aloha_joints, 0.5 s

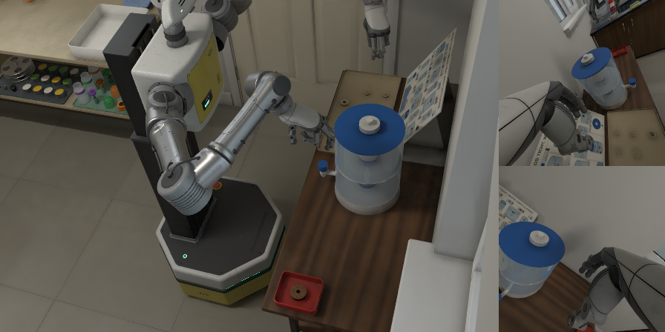R joints 84 77 -50 120 -101 89 -118, 528 -214 1162, 2 -1 -100, 100 0 2, 79, tips 11 3 134, 26 99 136, 7 99 136, -11 43 71. L joints 95 83 -82 113 117 -52 -14, 609 256 1113, 0 0 -100, -50 87 0, 44, tips 14 -21 134, 26 -81 136, 7 -81 135, -11 -43 71. Torso joints 701. Base. Camera 866 -1249 2382, -30 57 -76, 94 32 -13
[1.657, 1.442, -1.426, 1.973, 2.035, -0.901, -0.242, 0.42, 0.014, -0.021, 0.134, 0.026, -0.081, 0.136, 0.007, -0.081, 0.135, -0.011, -0.043, 0.071, 1.473, 1.344, -0.880, 2.099, -1.761, 1.549, -2.053, 0.76, 0.011, 0.003, 0.134, 0.026, 0.099, 0.136, 0.007, 0.099, 0.136, -0.011, 0.043, 0.071, 0.701, 0.000, 0.000, 0.000]

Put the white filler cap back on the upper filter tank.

done
